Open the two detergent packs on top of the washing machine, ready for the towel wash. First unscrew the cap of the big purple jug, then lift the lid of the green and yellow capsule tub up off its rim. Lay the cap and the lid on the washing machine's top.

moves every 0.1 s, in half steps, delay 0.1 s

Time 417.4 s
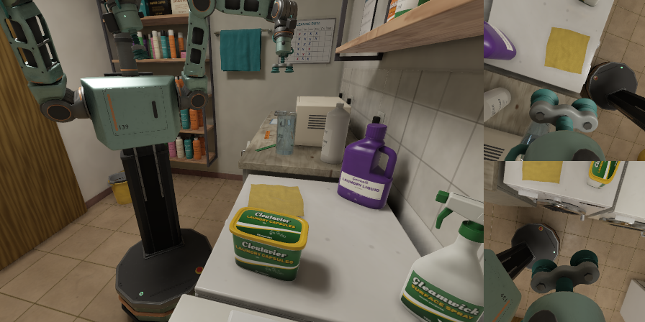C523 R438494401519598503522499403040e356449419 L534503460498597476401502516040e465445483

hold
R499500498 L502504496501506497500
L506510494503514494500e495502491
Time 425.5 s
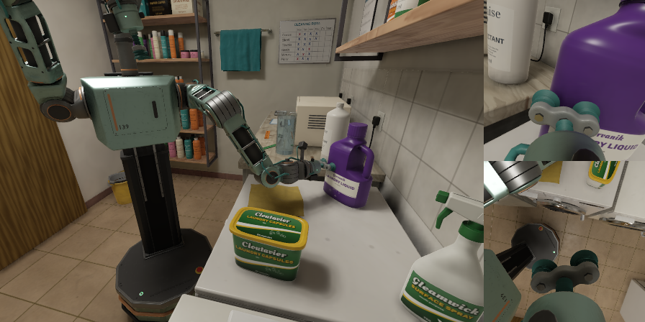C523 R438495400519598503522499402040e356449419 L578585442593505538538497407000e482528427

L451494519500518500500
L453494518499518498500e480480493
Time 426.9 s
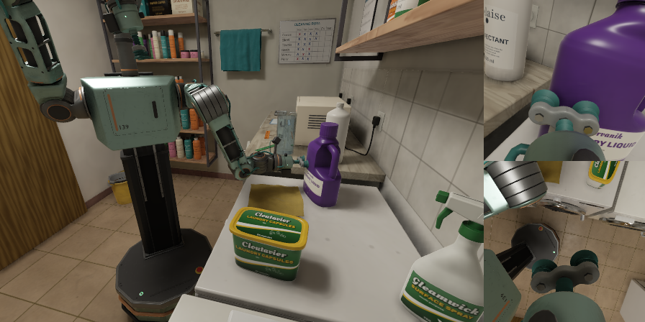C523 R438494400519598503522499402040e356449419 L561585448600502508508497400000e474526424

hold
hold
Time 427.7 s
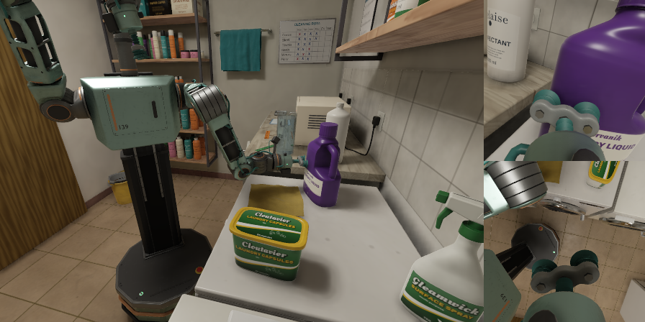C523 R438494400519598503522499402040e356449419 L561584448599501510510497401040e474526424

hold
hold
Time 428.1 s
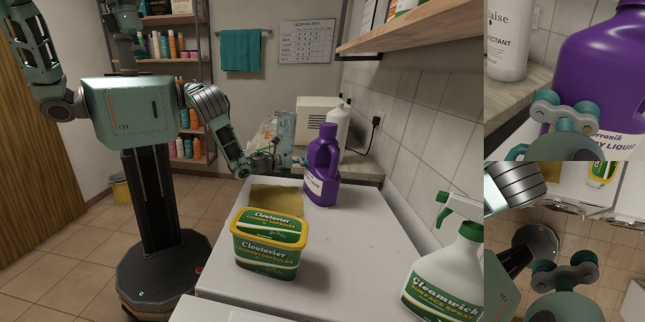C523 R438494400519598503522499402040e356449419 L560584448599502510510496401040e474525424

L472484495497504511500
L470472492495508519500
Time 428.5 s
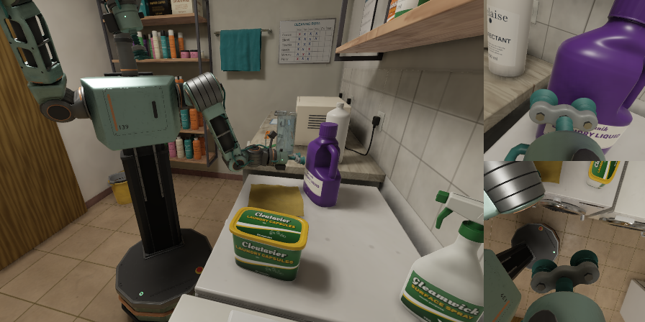C523 R438494400519598503522499402040e356449419 L555579447599515504505494400040e470511424

L492442493488518539500
L499438494486522540500
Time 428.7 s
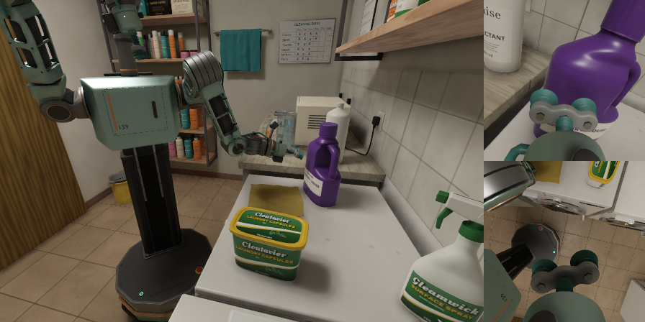C523 R438494400519598503522499402040e356449419 L553572446596528497500490401040e471494430

L503436494487522542500
L507434492488522544500
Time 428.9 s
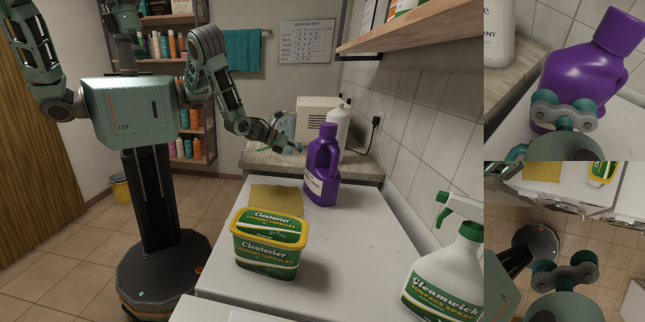C523 R438495400519598503522499402040e356449419 L554566445590542488494485401040e476475444

L507434489493522545500
L510434485499522547500
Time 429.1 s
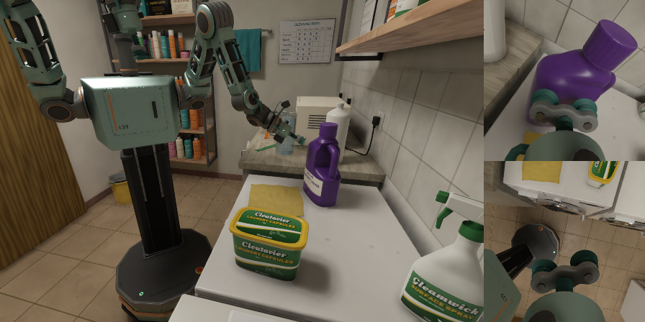C523 R438494401519598503522499402040e356449419 L555559444581554479489480403040e480460463

L511436480504520548500
L515438478510518550500e505464598
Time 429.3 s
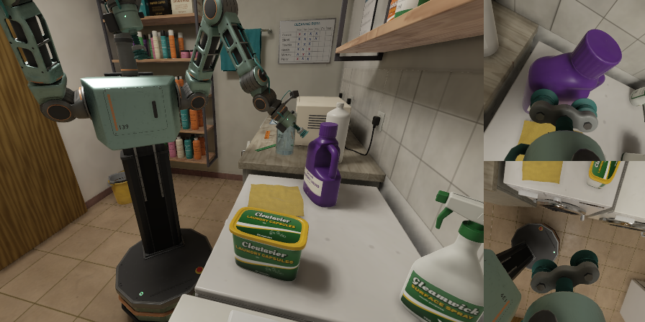C523 R438494401519598503522499402040e356449419 L556552442569567474485479403040e482452479

L517442477514518549500e492482542
L517446477518516547500e488496495
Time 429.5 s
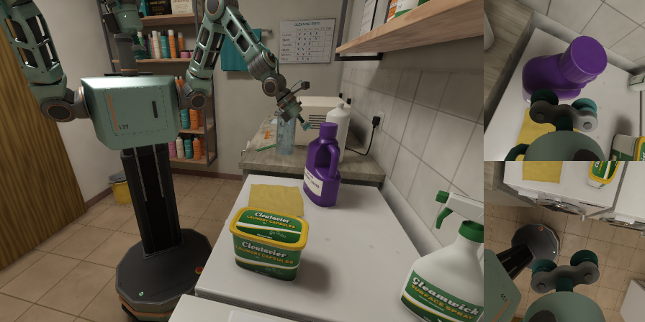C523 R438494401519598503522499402040e356449419 L557545440554580474482480404040e481450485

L514456480520512539500e496506472
L510466485518508531500e504512470
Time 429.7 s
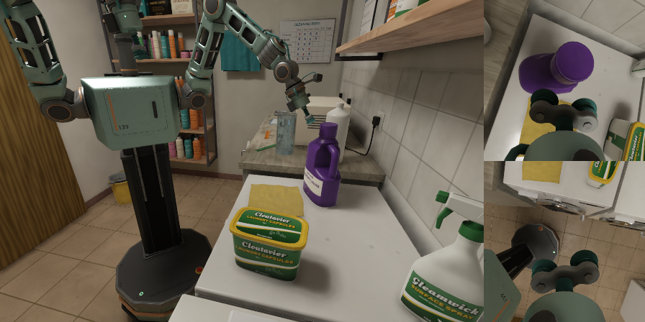C523 R438494400519598503522499402040e356449419 L559540438541589477479485403040e480451482

L507480492513504523500e507512475
L505488497510504513500e505510481
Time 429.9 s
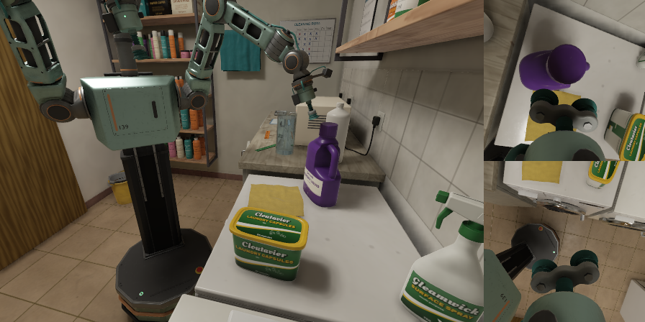C523 R438494400519598503522499402040e356449419 L560538436532593481479488403040e481452479

hold
L500498500501500502500
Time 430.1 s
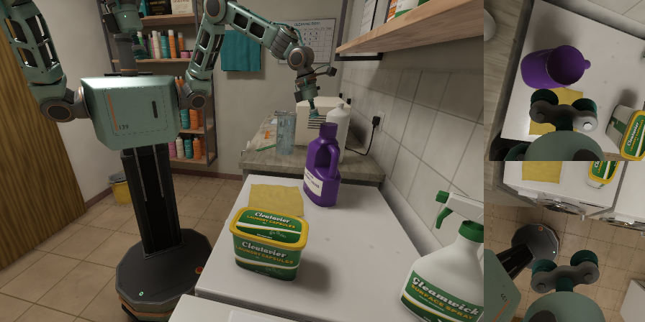C523 R438494401519598503522499402040e356449419 L560537437530594483478490403040e481453478

hold
hold
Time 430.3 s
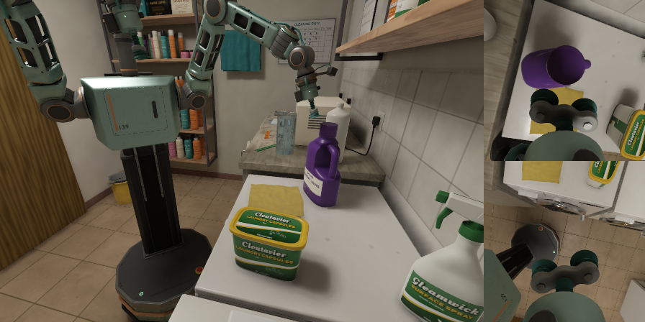C523 R438494400519598503522499402040e356449419 L560537437530594483478489403040e481453478

hold
hold
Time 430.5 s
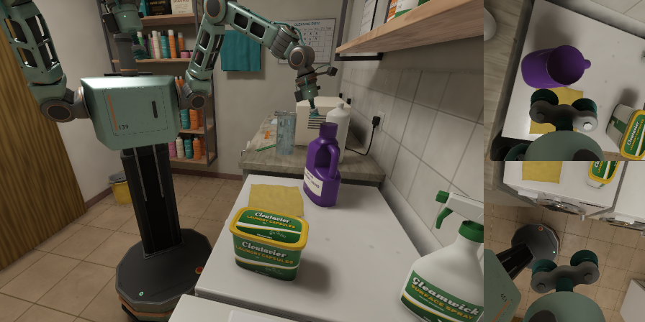C523 R438494400519598503522499402040e356449419 L560537436530594483478489403040e481453478

L499500498
L501502495
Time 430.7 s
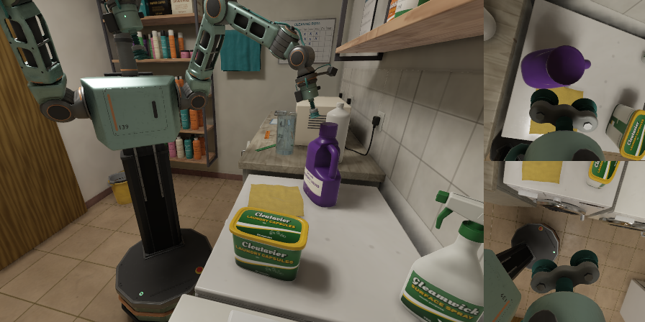C523 R438494400519598503522499402040e356449419 L560537436530594483478489403040e481453478

L501502495
hold
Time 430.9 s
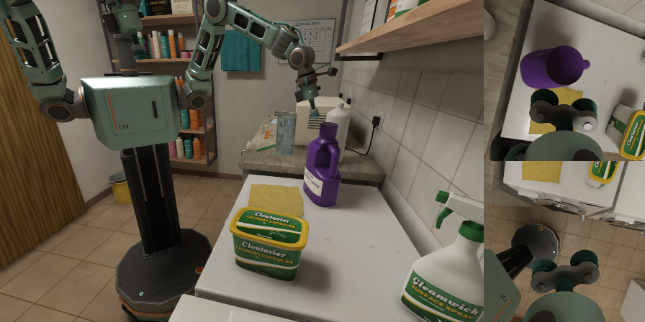C523 R438494400519598503522499402040e356449419 L560537436530594483478489403040e482453478

hold
hold
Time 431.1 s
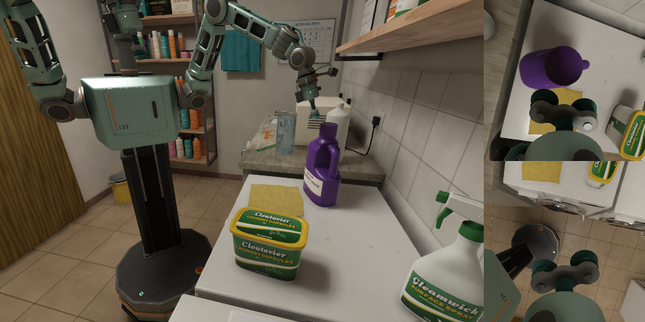C523 R438494400519598503522499402040e356449419 L560537436530594483478489403040e482453478

L503502498502500503500
L511504496505500509500
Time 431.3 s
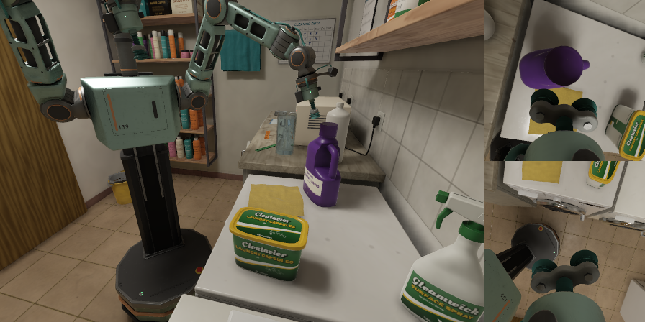C523 R438494401519598503522499402040e356449419 L560537436529594484478490403040e482453477

L524510489509500516500
L533516486513500523500
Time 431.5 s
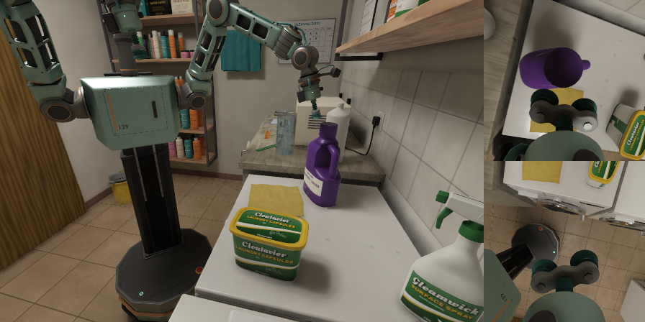C523 R438494401519598503522499402040e356449419 L563538435524596487479492403040e486456476

L538520483516500528500
L539520484516500528500
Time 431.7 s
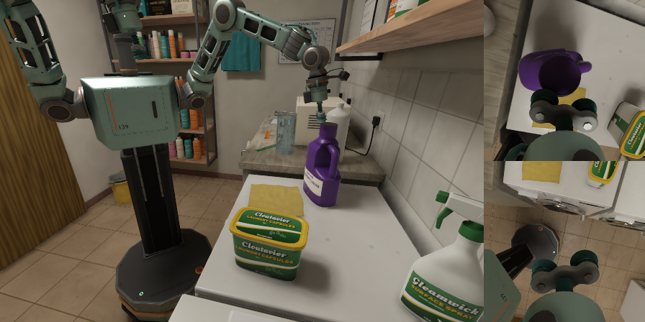C523 R438494400519598503522499402040e356449419 L567540433514599492479495402040e493462474

L530520488513500523500
L519518494509500516500
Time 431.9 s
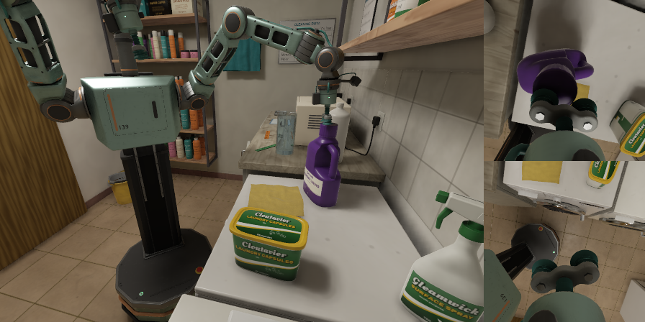C523 R438494400519598503522499402040e356449419 L570542431505600498480499402040e500468472

L507516496505500509500
L500518500503500505460
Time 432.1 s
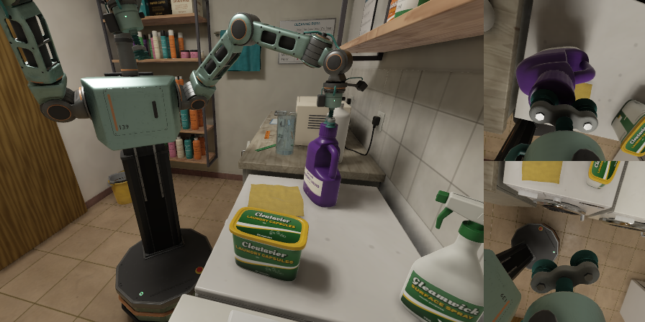C523 R438494400519598503522499402040e356449419 L572544431501600500480500402040e503471471

L500522500
L503524498
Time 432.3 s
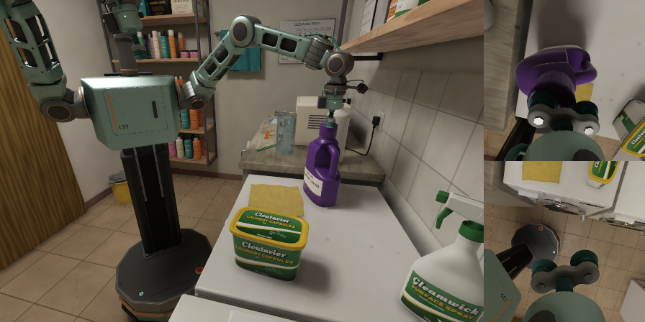C523 R438494401519598503522499402040e356449419 L571546431500600500479500402000e504473471

L506526499
L506530499
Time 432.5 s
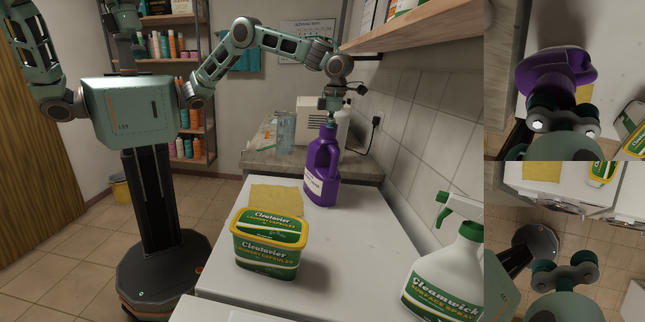C523 R437494401519598503522498402040e356449419 L572546431501600500479500402000e504473470

L508536498
L508540498
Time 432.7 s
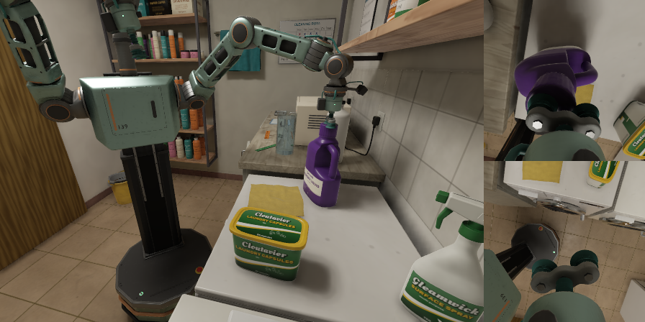C523 R437494401519598503522498402040e356449419 L572546431501600500479501402000e505474470

L508542498
hold
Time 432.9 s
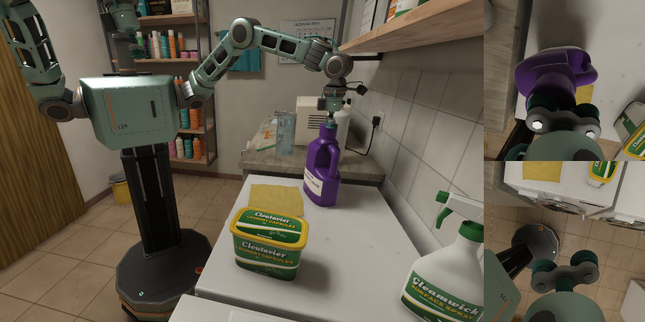C523 R436494401520598503522498402040e356449419 L572546431501600500479501402000e505474470

hold
L510548497
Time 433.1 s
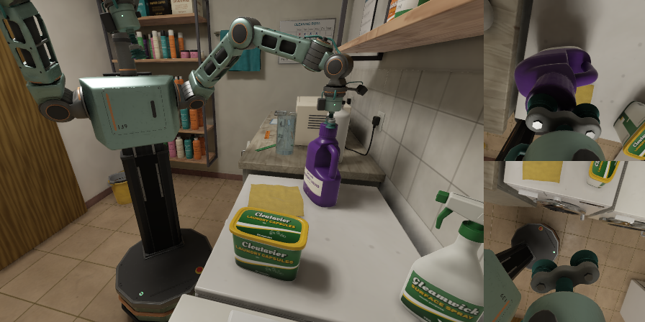C523 R436494401520598503522498402040e356449419 L572546431501600500479501402000e505474470

L512554498499496503500
L514556497499488503500
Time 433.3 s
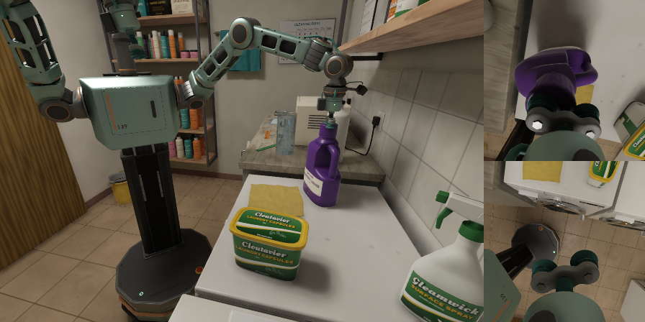C523 R436494401520598503522498402040e356449419 L572546431502600500480501402000e505474470

L516556496499476503500
L519556496499468503500
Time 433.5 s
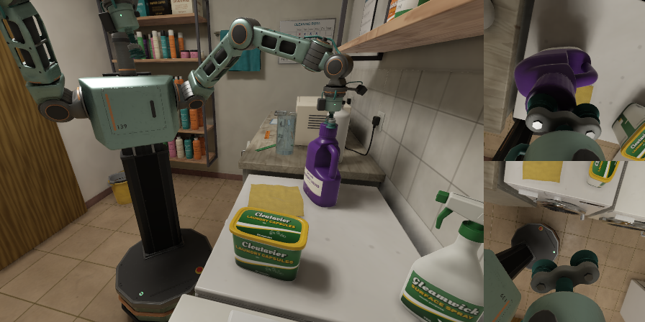C523 R436494401520598503522498402040e356449419 L572546431502600501486501401000e505475470

L519556496499464503500
L519556496499464503500
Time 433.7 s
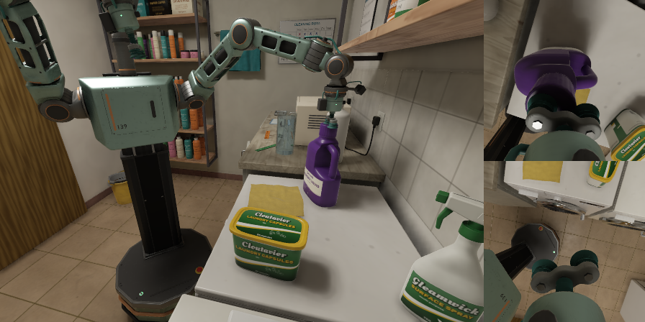C523 R436494401520598503522498402040e356449419 L572546431502600501498501400000e506475470

L519558496499464503500
L519558496499462503500
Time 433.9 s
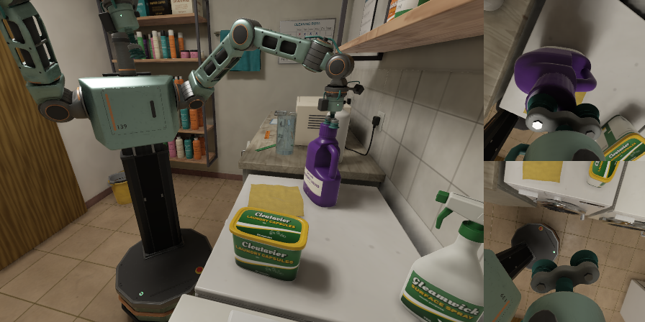C523 R436494401520598503522498402040e356449419 L573546431501600501510500401000e506475470

L517558497499464503500
L517558497499468503500
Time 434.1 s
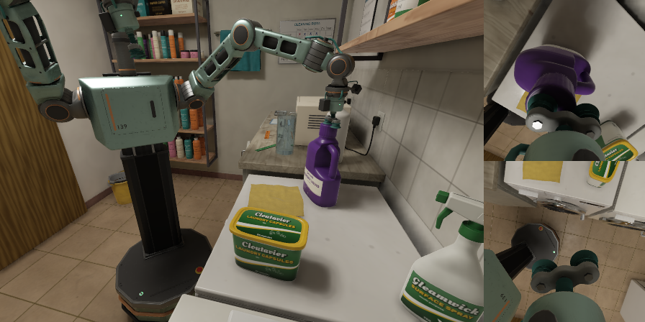C523 R436494401520598503522498402040e356449419 L573546431501600501523500403000e507476471

L517558497499474503500
L515558498498484501500
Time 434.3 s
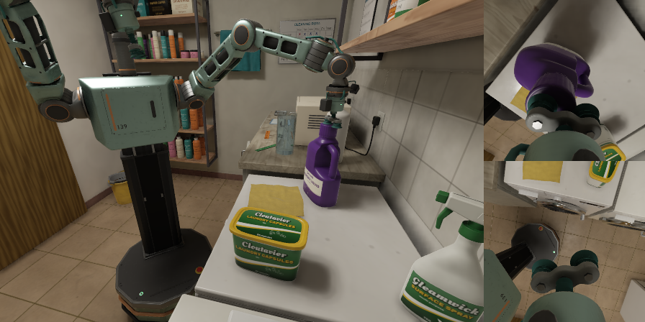C523 R436494401520598503522498402040e356449419 L574546431501600500532500405000e507476471

hold
hold
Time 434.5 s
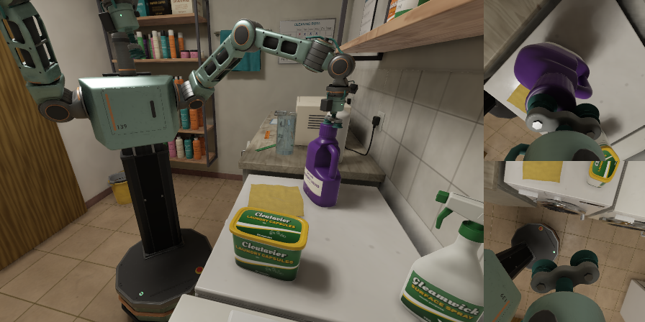C523 R436494401520598503522498402040e356449419 L574546431501600500534500406000e507476471

L512558498499498503500
hold
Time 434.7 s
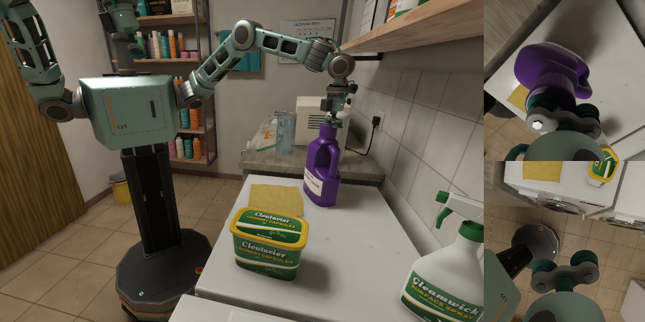C523 R436494401520598503522498402040e356449419 L574546431501600500534500406000e507476471

hold
L514556497499488503500
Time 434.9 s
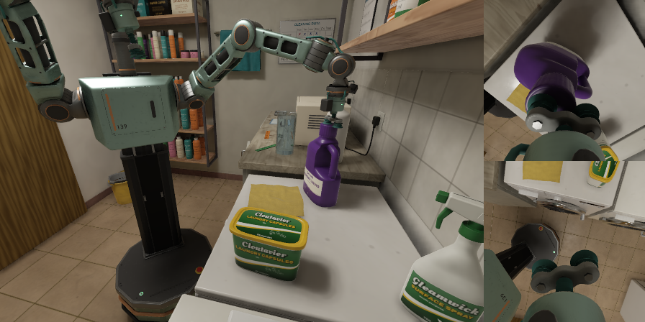C523 R436494401520598503522498402040e356449419 L574546431501600500534500406000e507476471

L515556498499474503500
L517552502500450500500
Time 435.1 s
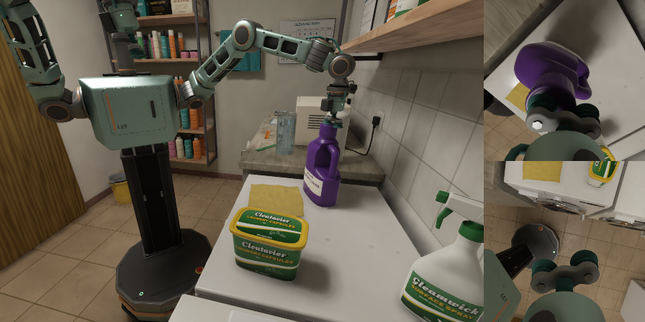C523 R436494401520598503522498402040e356449419 L574546431501600500542500409000e508476471

L518550503500428500500
L517546506500410500500
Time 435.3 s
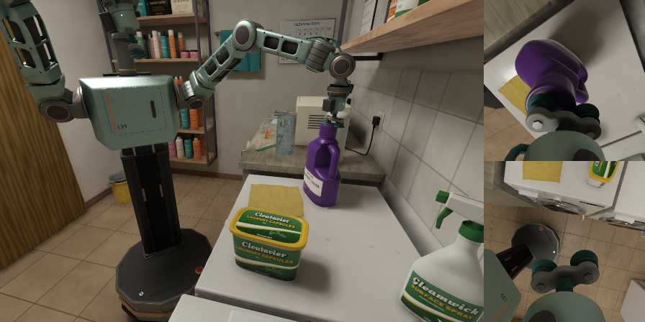C523 R436494401520598503522498402040e356449419 L575546431501600500563500422000e508477472

L517542509500398500500
L514538513500392500500
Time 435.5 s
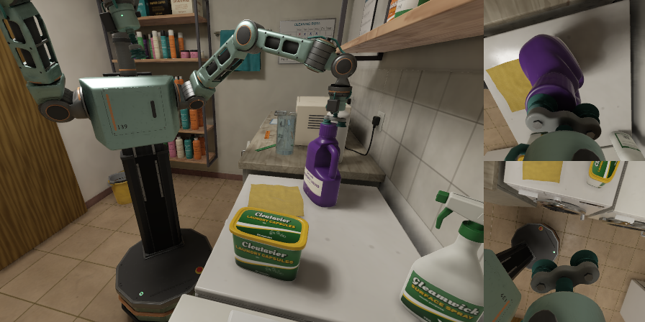C523 R437494401519598503522498402040e356449419 L576546432500600500586500449000e509477473

L510536513502392499500
L506532515502392499500e517512518
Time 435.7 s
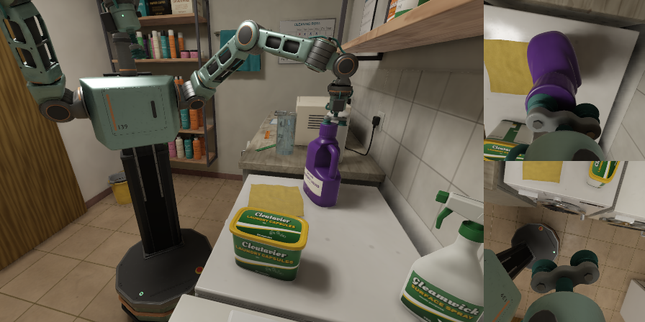C523 R437494401519598503522498402040e356449419 L576546434500600499599500486000e510477475

L502530515502392499500e519512517
L499528514502392499500
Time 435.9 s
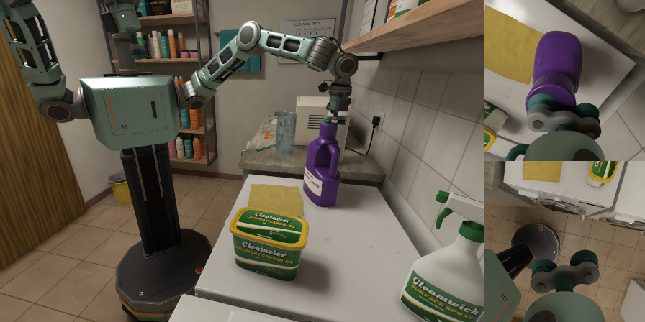C523 R437494401519598503522498402040e356449419 L576546435500600499597500524000e512478476

L494526513504394500500
L493526511504392500500
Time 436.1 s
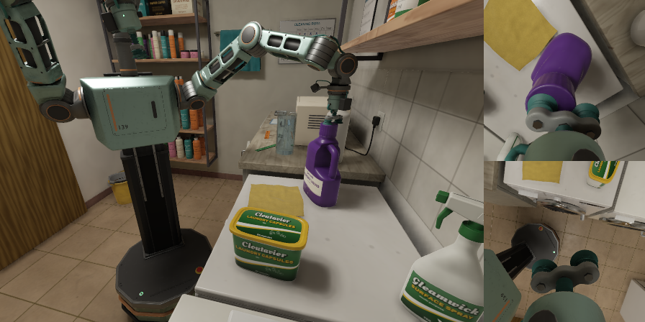C523 R437494401519598503522498402040e356449419 L576546437500600499581501559000e513478478

L490526510504392500500
L488526507504394500500
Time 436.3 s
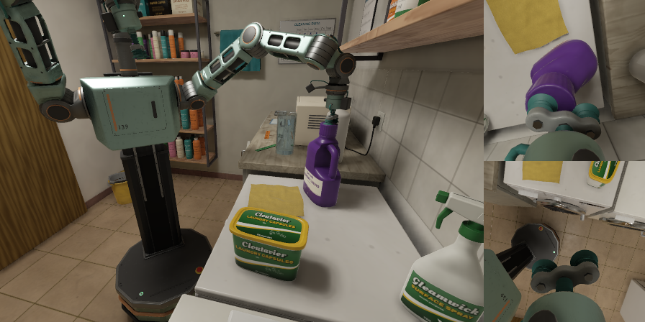C523 R437494401519598503522498402040e356449419 L575546438500600499552501585000e514479480

L487524505504394500500
L488524502504394500500
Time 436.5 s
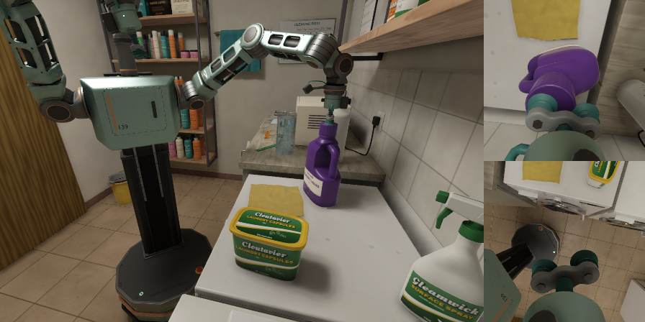C523 R437494401519598503522498402040e356449419 L573546438501600498516501599000e515479482

L488524500504394500500
L488524495504392502500e510512506
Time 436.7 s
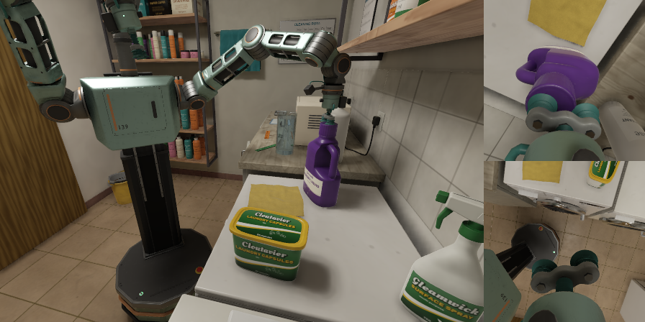C523 R437494401519598503522498402040e356449419 L572546438501600498478502597000e516480483

L489524493504394502500e505506501
L491522492504394502500e502504499
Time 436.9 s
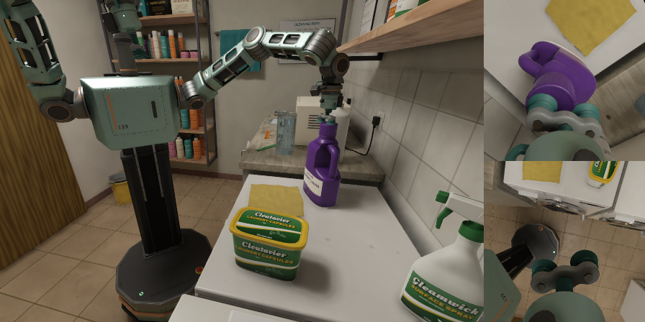C523 R437494401519598503522498402040e356449419 L570546438501600498443502582000e517480484

L491522489505392501500e500506496
L493520488504392502500e500506488
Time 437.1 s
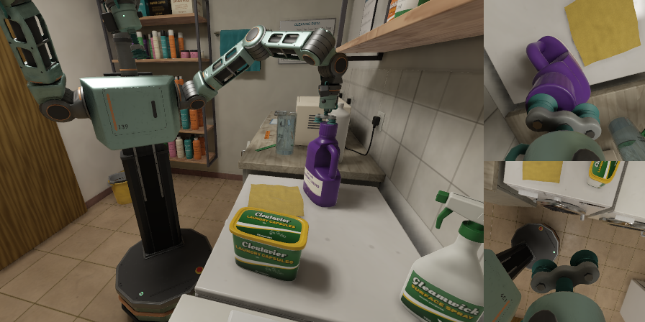C523 R437494401519598503522498402040e356449419 L569546437501600499416502554000e516480484

L495516487504394502500e498504485
L498510485504394502500e495506482
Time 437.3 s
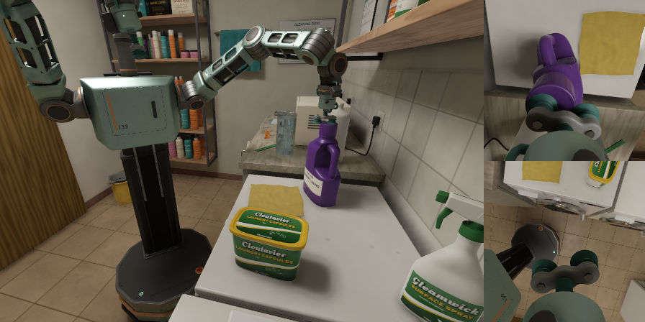C523 R437494401519598503522498402040e356449419 L569545435501600499402501518000e516480482

L501504486503396501500e494504478
L502496487501404502500e493502479
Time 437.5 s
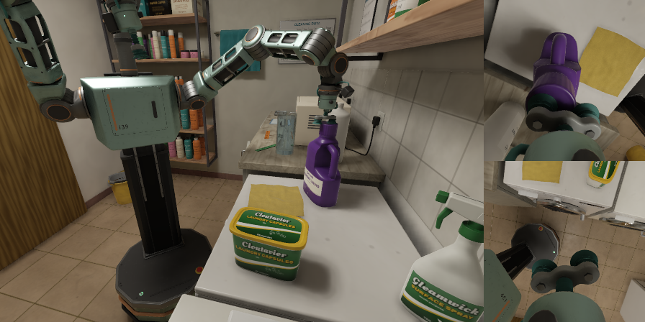C523 R438494401519598503522499402040e356449419 L569545434501600500402501481000e515480480

L501488490501418502500e491498480
L501480493501442502500e487496482
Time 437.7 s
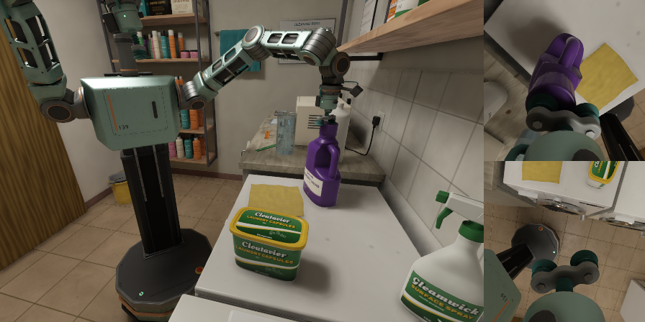C523 R438494400519598503522499402040e356449419 L569544433501600500412501452000e514480478

L501480497500464500500e489494485
L499488498498482501500
